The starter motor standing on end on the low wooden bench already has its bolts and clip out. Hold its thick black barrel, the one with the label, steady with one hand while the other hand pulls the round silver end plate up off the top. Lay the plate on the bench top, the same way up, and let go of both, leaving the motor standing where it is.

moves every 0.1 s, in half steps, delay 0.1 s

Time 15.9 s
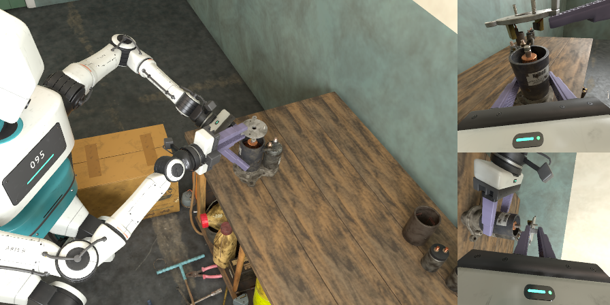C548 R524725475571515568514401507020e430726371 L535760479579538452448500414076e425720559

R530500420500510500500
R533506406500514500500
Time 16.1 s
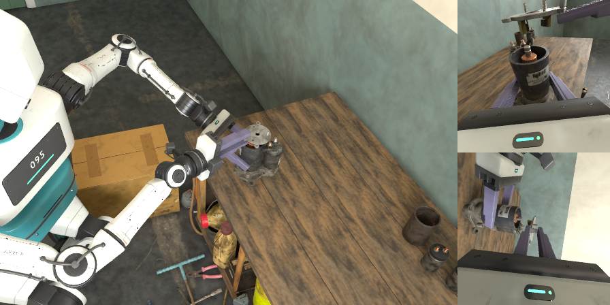C548 R526725468573515566515401507020e430726368 L535760479579538452448500414076e425720559

R533516404500514498500
R530540414500514498500
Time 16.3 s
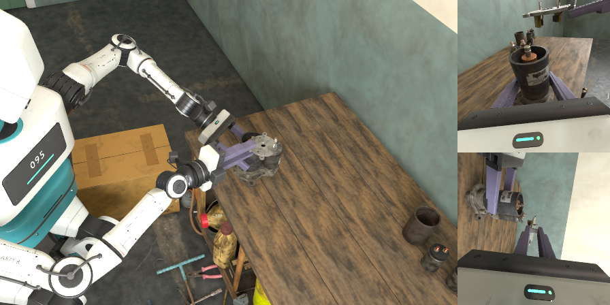C548 R529725461576515563515401506020e429727362 L535760479579538452448500414076e425720559

R525564428500514500500
R517586455500514500500
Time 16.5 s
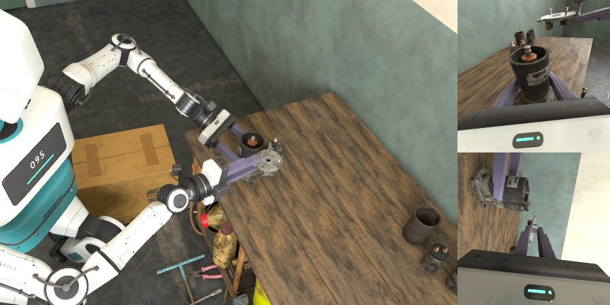C548 R532729451579515559515401505020e427730358 L535760479579538452448500414076e425720559

R510598477500514500500e463590536
R505602492500514500500e447610570
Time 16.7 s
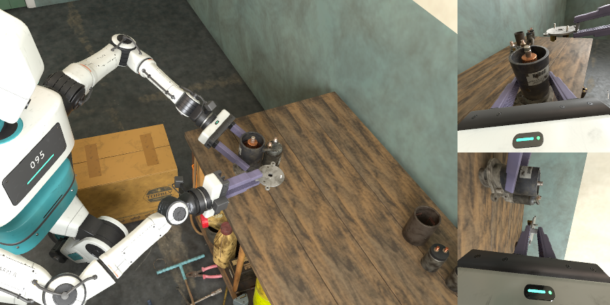C548 R534741445583515554515401505020e424737357 L535760479579538452448500414076e425720559

R502602496500514500500e433614600
R502606496500512500500e435588598
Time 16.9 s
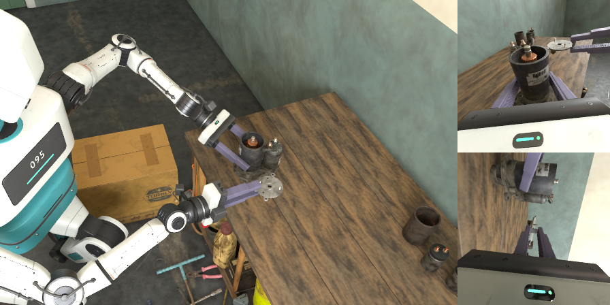C548 R535751444585515550516401504020e419748364 L535760479579538452448500414076e425720559

R500604496500510500500e453552571
R500586500e473524542
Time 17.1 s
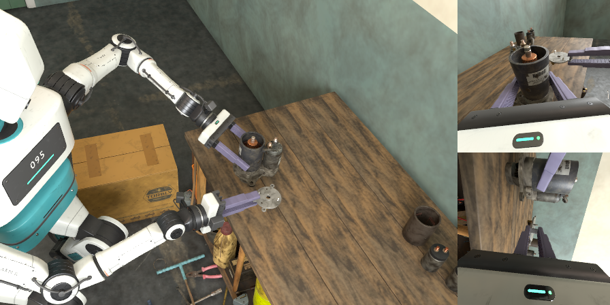C548 R535763443587515547516401503020e412758375 L535760479579538452448500414076e425720559

R500566502e488510523
R500544500e497502512
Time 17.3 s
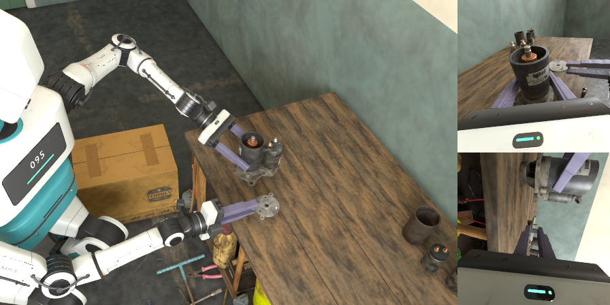C548 R535772444588515545516401503020e408761379 L535760479579538452448500414076e425720559

R500528498e500500504
R500516500e500500502
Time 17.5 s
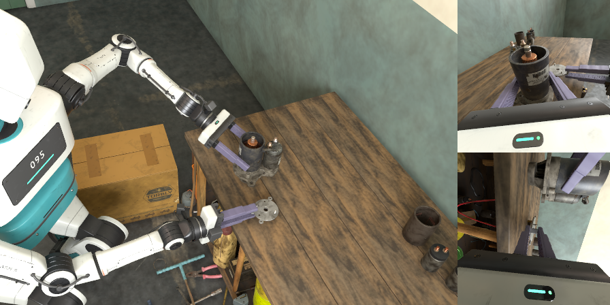C548 R535776443588515545516401503020e408762381 L535760479579538452448500414076e425720559

R502510502
hold
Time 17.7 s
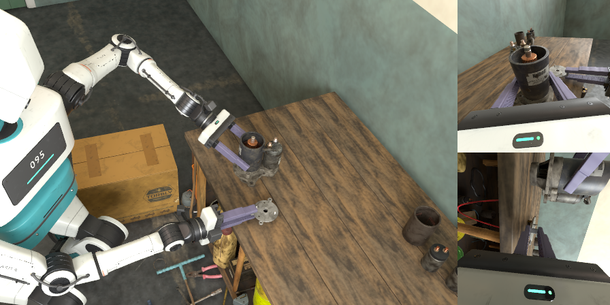C548 R535777444588515545515401503020e408762381 L535760479579538452448500414076e425720559

hold
hold
R500502500500500500500 L500502500
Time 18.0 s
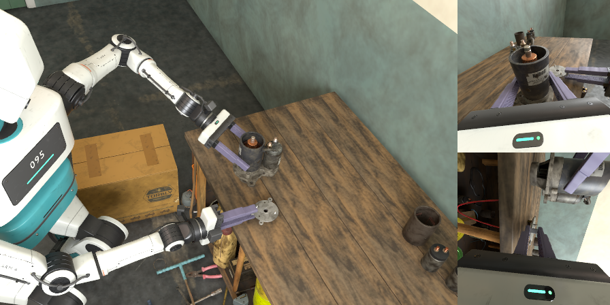C548 R535777444588514545515401503020e408762381 L535760479579538452448500414076e425720559

hold
hold
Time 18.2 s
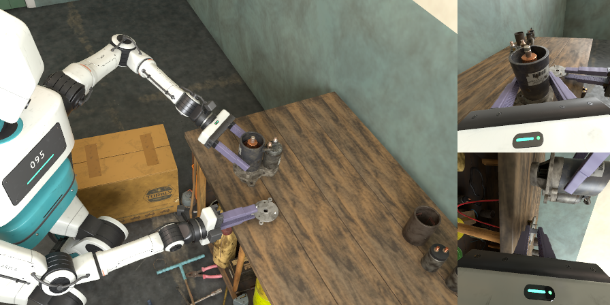C548 R535777444588514545514401503020e408762381 L535760479579538452448500414076e424720559

hold
R500500500500500500500 L500500500500500500500
hold
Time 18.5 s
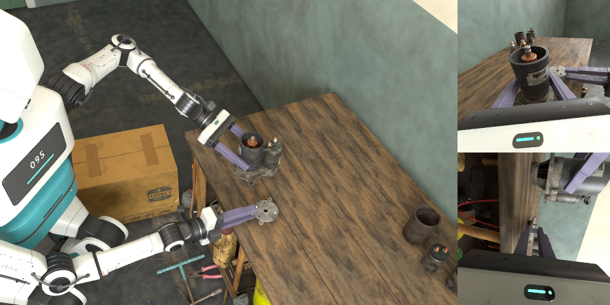C548 R535777444588514545514401503020e408762381 L535760479579538452448500414076e424720559

hold
hold
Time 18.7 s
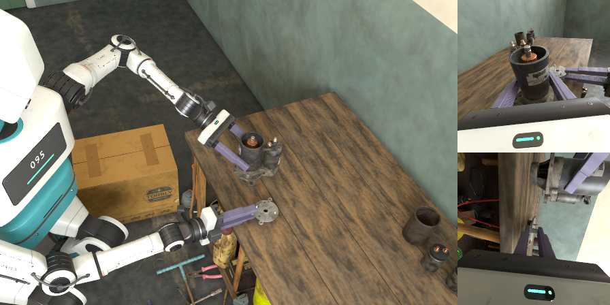C548 R535777444588514545514401503020e408762381 L535760479579537452448500414076e424721559

R500500500500500500510 L500500500500500500528
R500500500500500500505
hold
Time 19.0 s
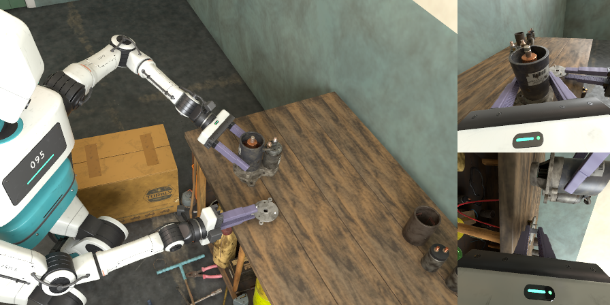C548 R535777444588514545514401503020e408762381 L534760479579537452448500414076e424721559

hold
hold
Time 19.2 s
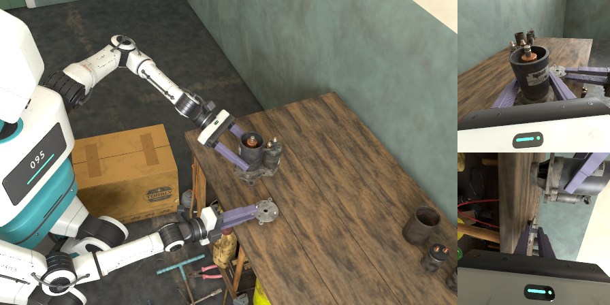C548 R535777444588514545514401503026e408762381 L534760479580537452448500414076e424721559

hold
R498500500 L498500502
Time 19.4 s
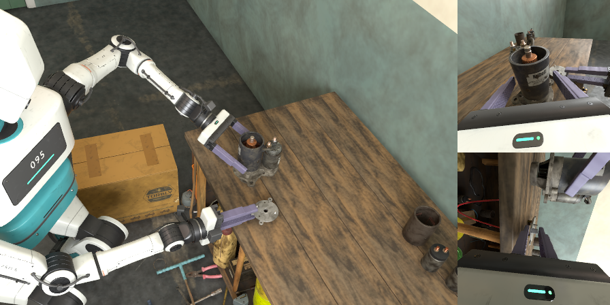C548 R535777444588514545514401503025e408762381 L535760479579537452448500414104e424721559

R486500493500500502500 L487498507502500502500
R473498484e466528496 L475490514
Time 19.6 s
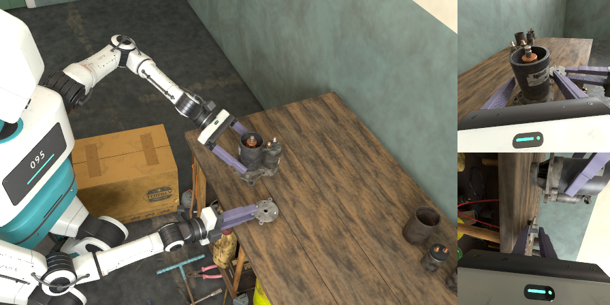C548 R535777444588514545514401503025e408762381 L535760479579537452448500414104e424721559

R458490477500500502500 L460482525e445510514
R448484472 L447476534e425518515
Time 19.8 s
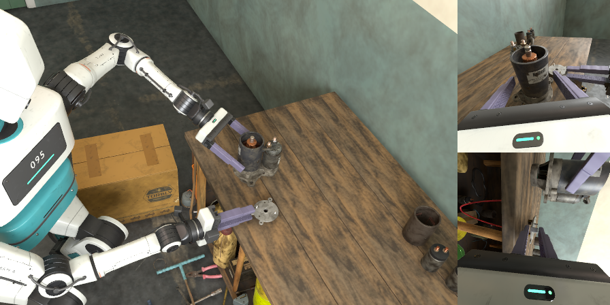C548 R532777442588515545515401503025e404765381 L532759481579538452448500414104e421719560

R440472470 L437468540
R436460467 L429464545e399508509
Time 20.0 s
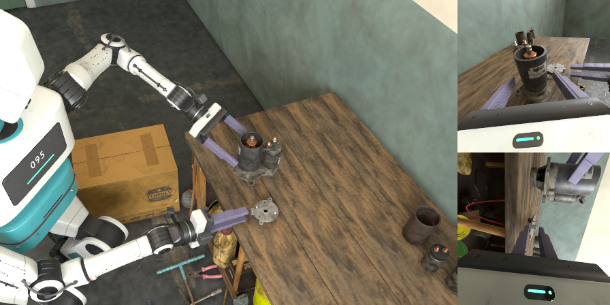C548 R526775439588516545516401503025e398770379 L526756484579538452448500414104e413722561

R442458470 L433466541e404508503
R460470477 L452474529e432502499
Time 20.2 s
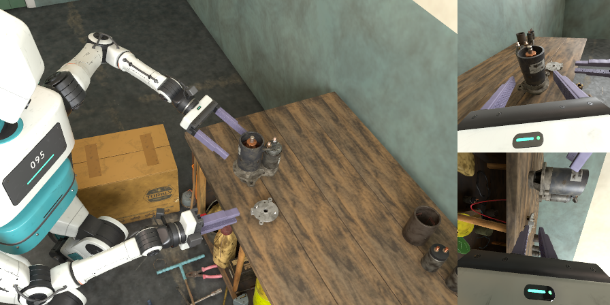C548 R519771435588516545516401503025e391774378 L518753489579539452448500414104e402722563

R477482488 L473486512e464494499
R490492497 L490494503500498500500e488498499
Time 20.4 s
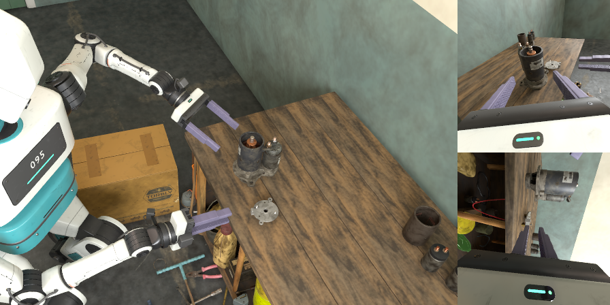C548 R514768433588516545516401503025e387776376 L513750493579539452448501414104e394722563

hold
hold
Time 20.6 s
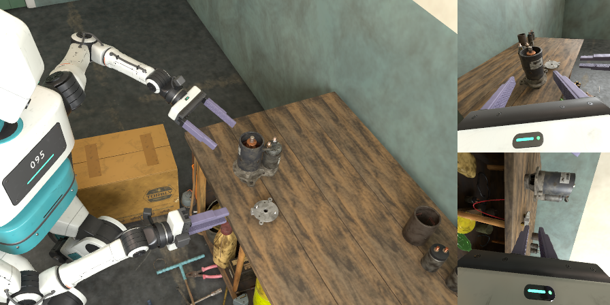C548 R513766432588515545516401503025e386776376 L511749493579539453449501414104e393722563

hold
hold
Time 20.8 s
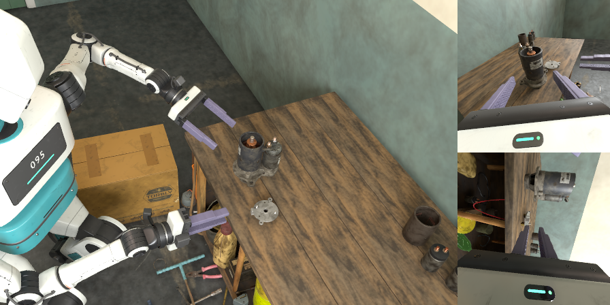C548 R513767432588515545516401503025e386776376 L511749493579539453449501414104e393722563

hold
hold
